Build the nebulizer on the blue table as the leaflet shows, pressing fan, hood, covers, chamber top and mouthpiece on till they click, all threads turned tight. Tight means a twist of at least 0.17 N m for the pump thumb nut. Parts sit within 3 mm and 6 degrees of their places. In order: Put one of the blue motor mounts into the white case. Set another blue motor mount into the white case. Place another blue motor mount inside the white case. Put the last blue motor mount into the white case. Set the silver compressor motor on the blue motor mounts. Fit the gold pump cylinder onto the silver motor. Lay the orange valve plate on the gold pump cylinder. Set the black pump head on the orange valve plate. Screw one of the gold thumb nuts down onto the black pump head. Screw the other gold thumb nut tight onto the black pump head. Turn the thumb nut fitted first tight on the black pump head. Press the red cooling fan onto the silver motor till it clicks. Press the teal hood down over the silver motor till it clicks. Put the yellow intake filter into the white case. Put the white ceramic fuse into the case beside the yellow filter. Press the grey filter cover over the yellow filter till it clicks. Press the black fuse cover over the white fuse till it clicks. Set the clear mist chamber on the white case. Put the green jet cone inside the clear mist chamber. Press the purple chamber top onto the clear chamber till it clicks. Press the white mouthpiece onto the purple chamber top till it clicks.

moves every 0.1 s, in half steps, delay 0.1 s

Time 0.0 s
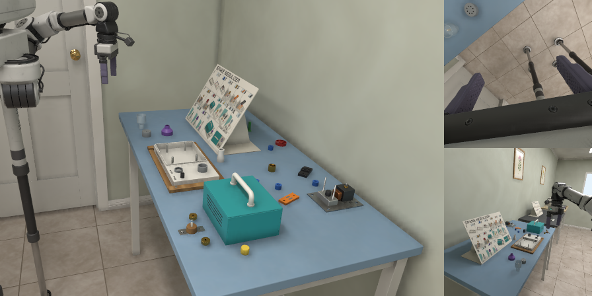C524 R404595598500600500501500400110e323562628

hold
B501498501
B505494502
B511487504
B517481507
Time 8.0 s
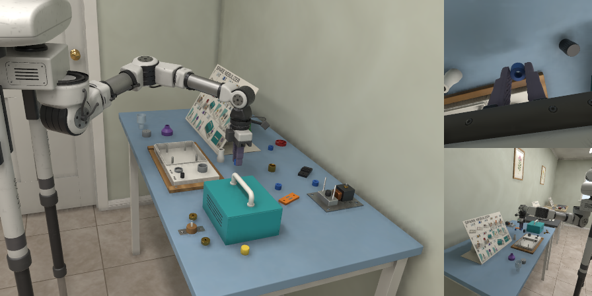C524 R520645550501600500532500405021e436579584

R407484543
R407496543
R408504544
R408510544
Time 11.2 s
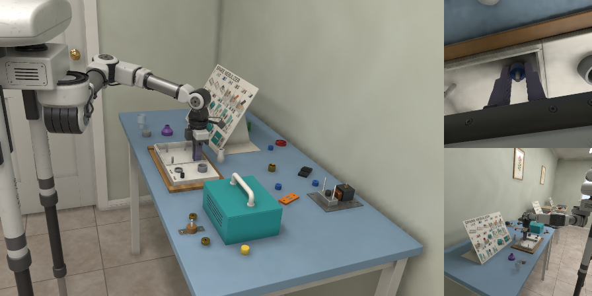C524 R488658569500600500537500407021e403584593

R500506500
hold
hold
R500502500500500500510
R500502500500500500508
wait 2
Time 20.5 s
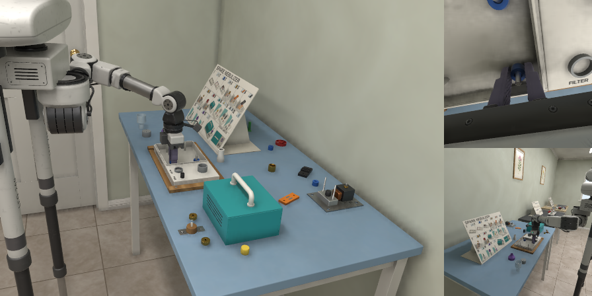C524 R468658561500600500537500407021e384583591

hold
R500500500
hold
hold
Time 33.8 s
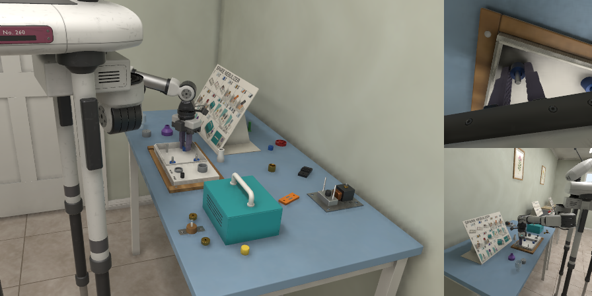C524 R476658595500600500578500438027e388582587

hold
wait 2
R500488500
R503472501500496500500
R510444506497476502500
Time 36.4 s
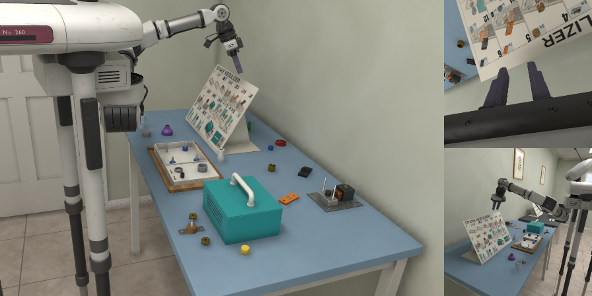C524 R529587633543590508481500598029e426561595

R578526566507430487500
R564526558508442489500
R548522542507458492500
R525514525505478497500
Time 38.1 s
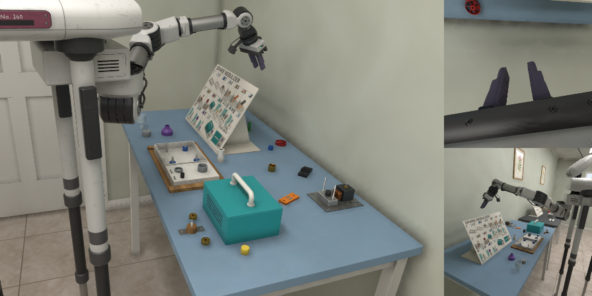C524 R545583648540585534435500576029e440550595

hold
hold
hold
hold
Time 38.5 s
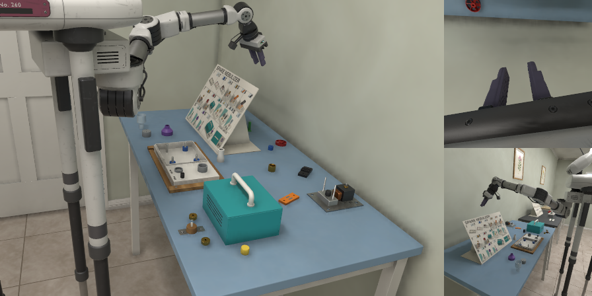C524 R545581648540585534435500576029e440549595

hold
R502500471497504504500e498512505
R508502441497506506500e498512505
R511502414495508507500
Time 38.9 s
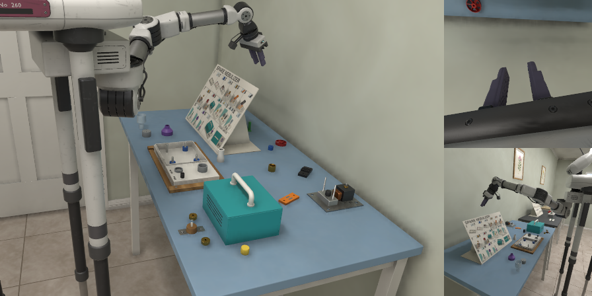C524 R546581644539586532436500577029e440551596

R513502396493510508500e504502500
R513502388491512509500e511510503
R516502388492512511500e521504500
R516502388492512511500
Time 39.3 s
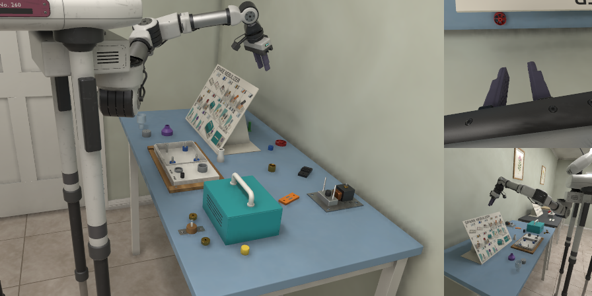C524 R549581623536589526442500581029e442551596

R516502386491512512513
R515502387492510511500e538508499
R515502387492512511500e543514499
R514508389492512511500e543504495
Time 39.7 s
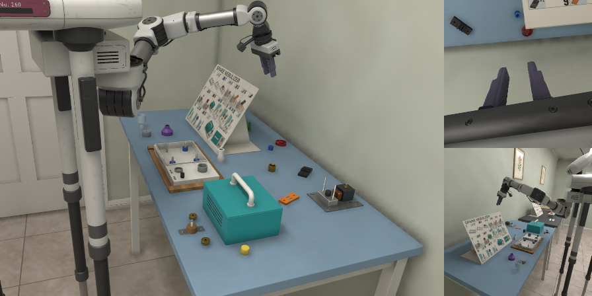C524 R552582599531593519449500586029e449551595

R513514392493512513500
R512532395495512512500
R512552402494510510500
R510568415492510511500
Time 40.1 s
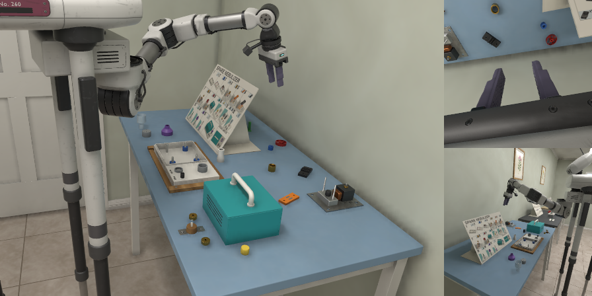C524 R555587576524596513456499590042e458551593

R509576422493512513500
R508582424495512512500
R508586427495512512500
R507586430495512512500
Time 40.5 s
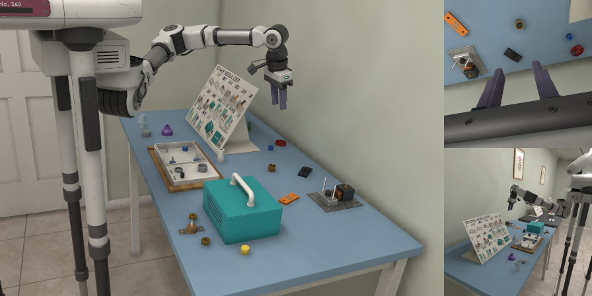C524 R557603560516598507464499593042e467557592

R507586430495512512500
R507586430495510512500
R507586430497510511500
R507584430497512511500
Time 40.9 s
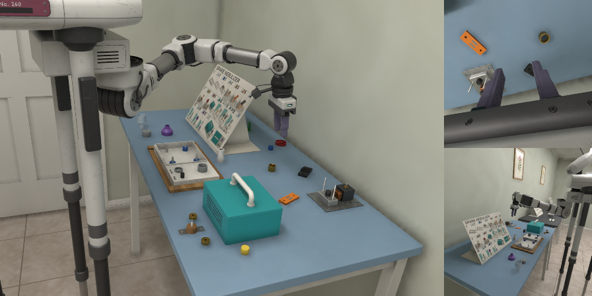C524 R558621545508600503471500596042e478564589

R506582433497512511500
R507570443498508508500e544544480
R506552458498506505500
R503528476
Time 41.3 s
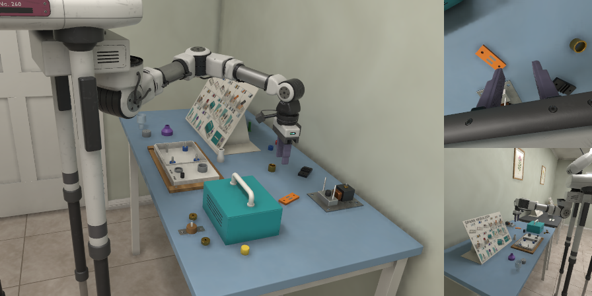C524 R560637532501600501479499598042e488573584

hold
R500500500498500501500
hold
R500500500500500500500
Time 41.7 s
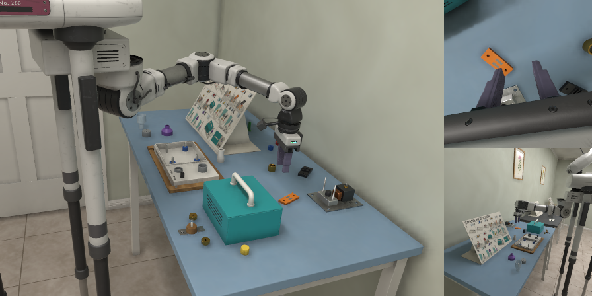C524 R560640530500600500480500598042e489574584

hold
B501502499
B502506498
B504510498
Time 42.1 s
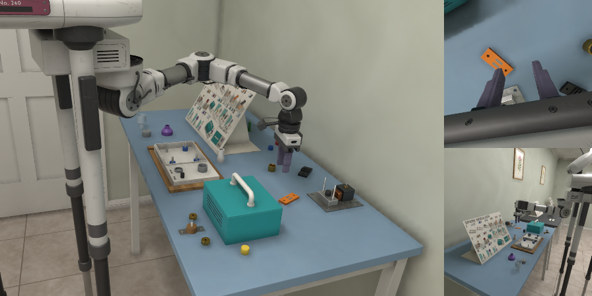C524 R560640530500600500480500598042e489573585

B506514497
B508518496
B510522495
B512525494
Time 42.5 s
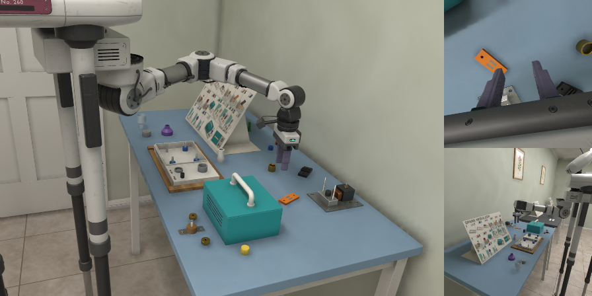C524 R560640535500600500481500598042e489573591

B513528493
B514531493
B516534492
B517537491
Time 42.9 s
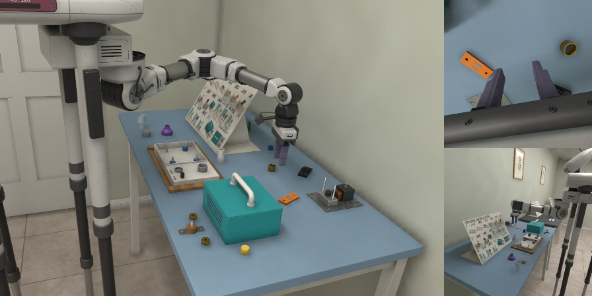C524 R559640545500600500483500598042e490573603

B518539490
B519541490
B520543490
B521544490
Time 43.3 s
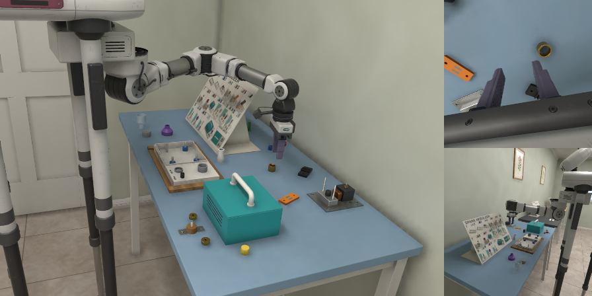C524 R558639558500600500486500599042e491573619

B521545490
B521545489
B521545489
B521545489
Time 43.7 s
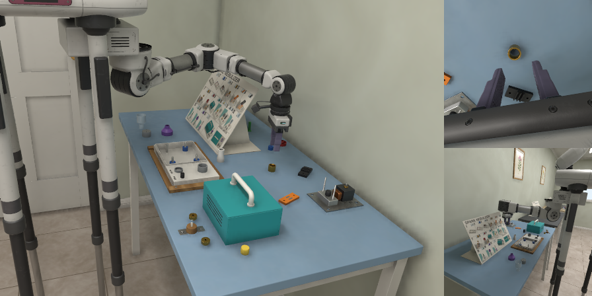C524 R558640574500600500489500599042e493573636

B521545490
B521544490
B520543490
B519541490
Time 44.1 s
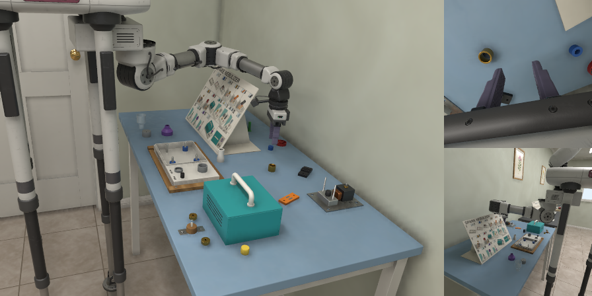C524 R559640589500600500492500600042e495573654

B518539490
B517537491
B516535492
B515532493
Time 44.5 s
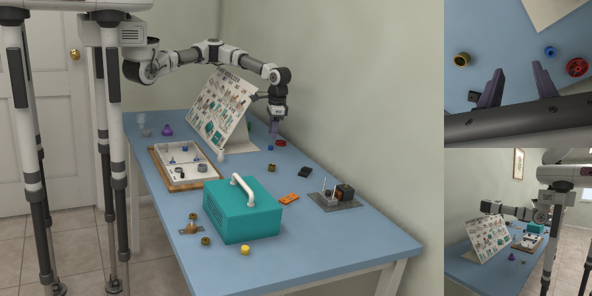C524 R560640602500600500494500600042e498573668

B513528493
B511525494
B510521495
B508518496
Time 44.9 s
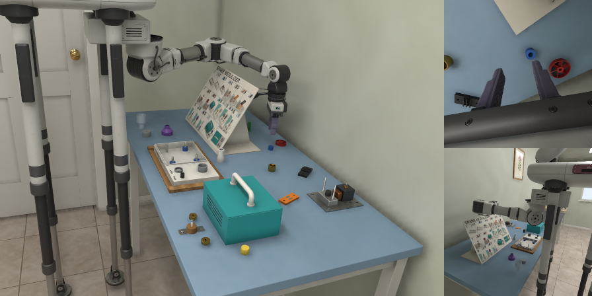C524 R560640612500600500496500600042e499573678

B506514497
B505510497
B503506498
hold
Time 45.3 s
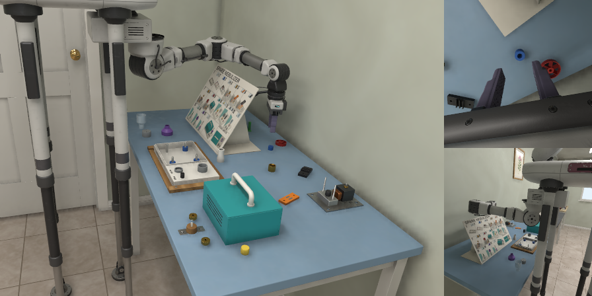C524 R561639616500600500497500600042e500573682

hold
hold
hold
hold
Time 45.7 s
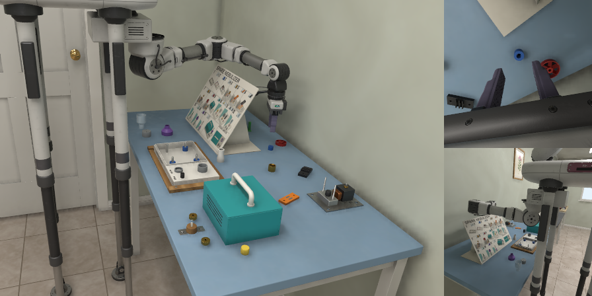C524 R561639616500600500497500600042e500573682

Re501488497
Re499460494
Re498434488
Re496422481
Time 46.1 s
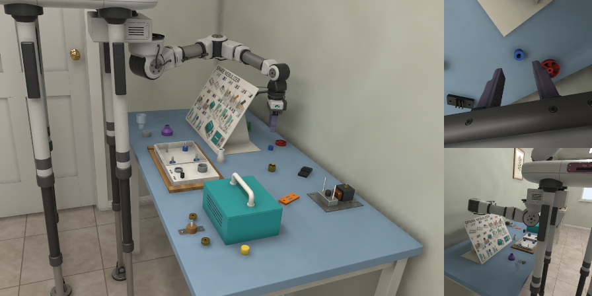C524 R561640616500600500497500600042e500566680

Re497422474
Re497426470
Re498430467
R500498500e497432463
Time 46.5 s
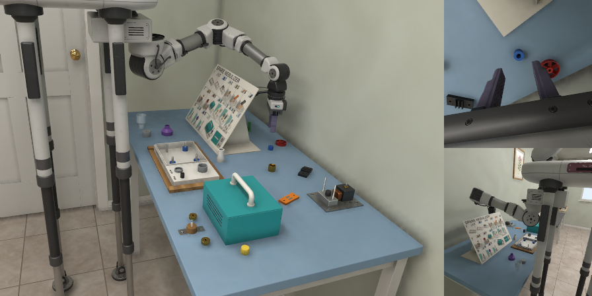C524 R561640616500600500497500600042e500550674

Re498438460
Re497458470
hold
hold
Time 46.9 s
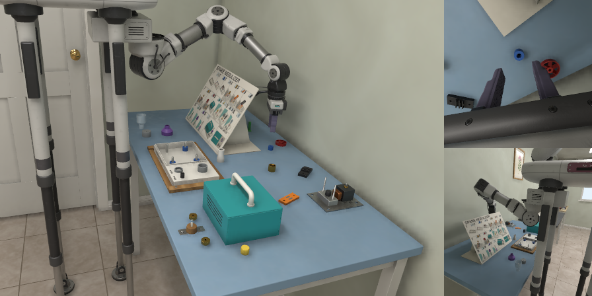C524 R561640616500600500497500600042e499541668

hold
R505524502e510530513
R508548502e517564527
R508562502e519574526
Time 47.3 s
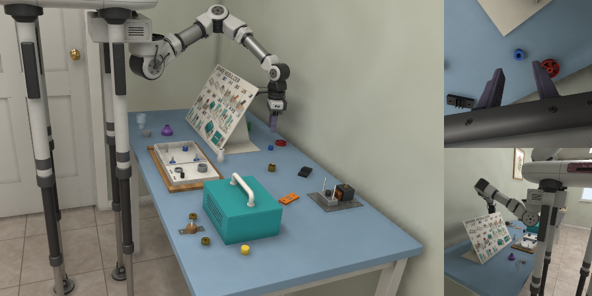C524 R561643616500600500497500600042e501548671

R506556503499498498500e516554512
R503534501e507526505
hold
hold
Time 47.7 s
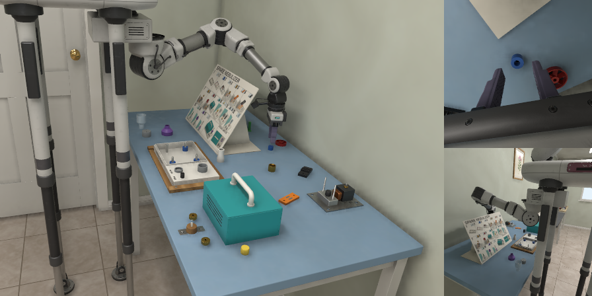C524 R562652616500600500496500600042e503555673

hold
R500520500
R502540499
R502544499
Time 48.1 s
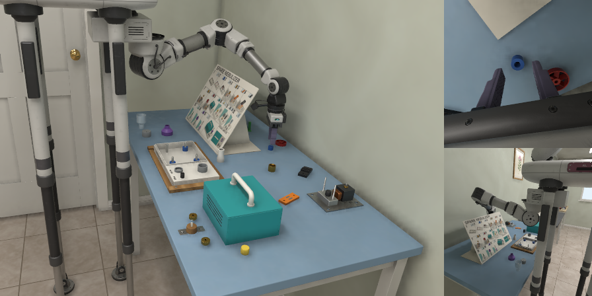C524 R562656616500600500496500600042e504557672

R500534500
R500518500
R500506500
hold
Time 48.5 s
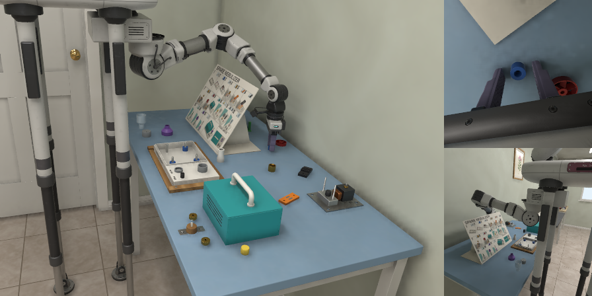C524 R562661616500600500496500600042e505560672

R500500500500500500460
R500500500500500500460
R500500500500500500460
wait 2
R500500500500500500472
hold
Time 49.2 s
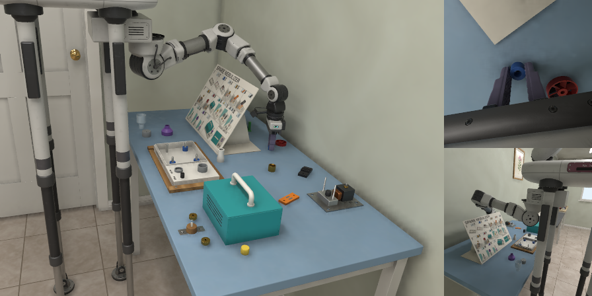C524 R562661616500600500496500600021e505560672

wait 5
R500492500
R500478500
R500448500
R500418500e478472514
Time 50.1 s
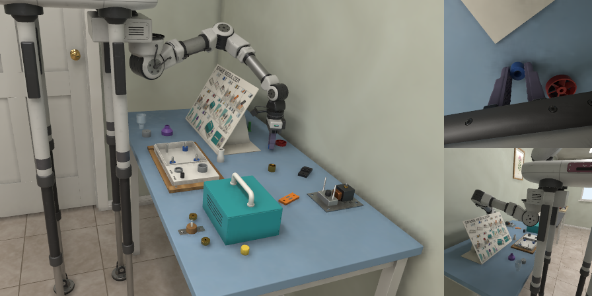C524 R562657616500600500496500600020e504557672

R500398500e475478521
R498390501e478490522
R499388498e481496520
R499388498e485498515
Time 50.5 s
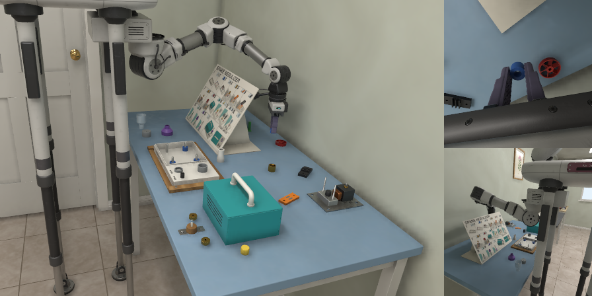C524 R562636616501600500497500600020e499553677

R500388500e491502512
R498386501e493492504
R497388502e497492499
R492388507e495482496
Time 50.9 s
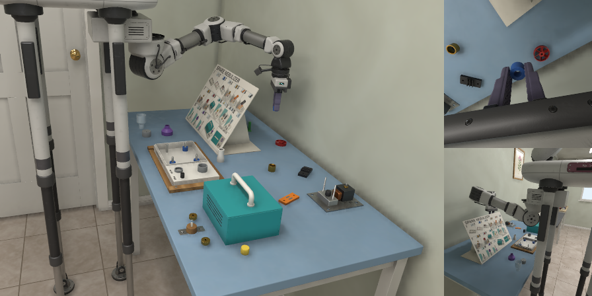C524 R562612616501600500496500600020e497552679

R477398520e477470508
R459408534
R439434550
R423460563499502503500
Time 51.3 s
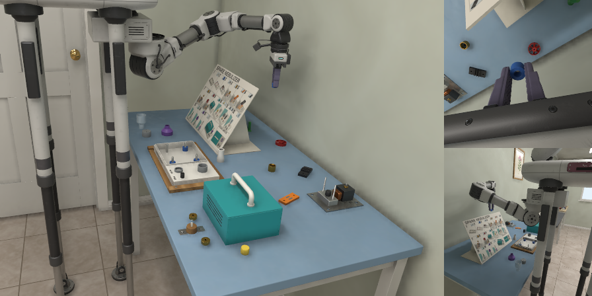C524 R556591621501600500497500600020e488545683

R416484572499506503500
R414496575501512502500
R413502574501520502500
R413502574501530502500
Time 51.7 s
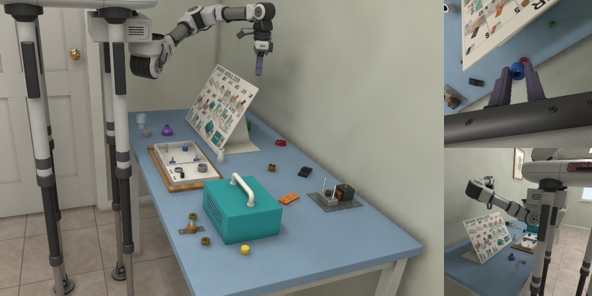C524 R538587636501600500503500600020e469547696

R413502574499534503500e400526546
R413502574499536503500
R411502575501536502500e389524532
R413502574501536502500e378508520
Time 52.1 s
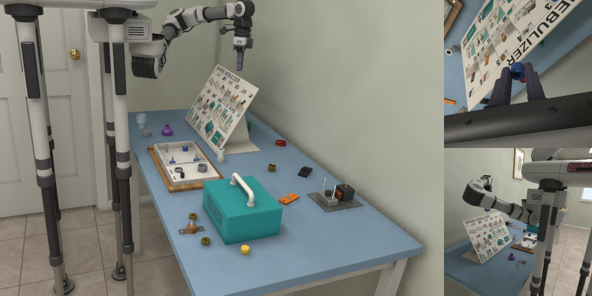C524 R520587651501600500527500596020e447552704

R411502575501536502500e370498506
R413500574501536502500e367498496
R413500574499534503500e372504489
R413500574499534503500e375504478
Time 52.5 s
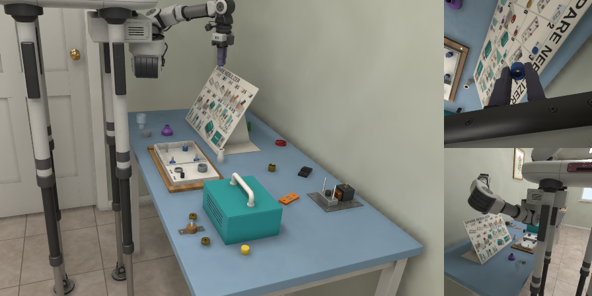C524 R501588667501600500551499586020e420553704

R413504574501536502500e378506470
R415508573500536500500e381504459
R418522571500536500500e390508454
R424544565501536502500e401506450
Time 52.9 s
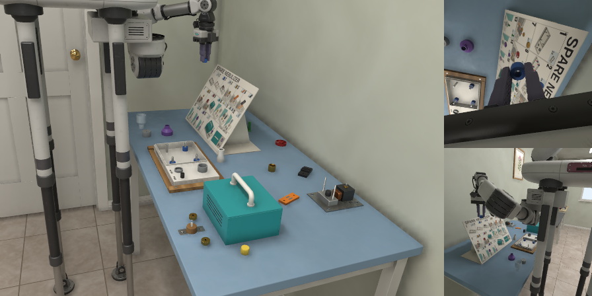C524 R483589682501600500571500570020e395554696

R442572548501534502500e426516461
R461592533501534502500e451540482
R482606517500536500500
R494612506500536500500
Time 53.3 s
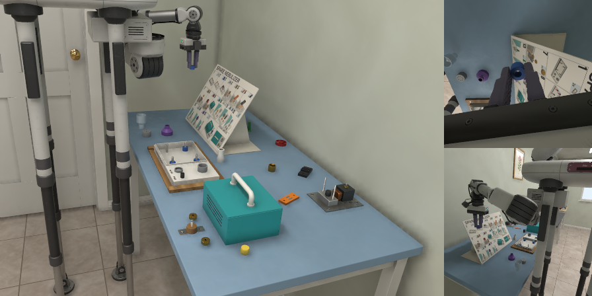C524 R472605691500600500587500550020e383563691

R498614501500534500500
R500610500502534499500
R500592500502528499500
R500568500500520500500
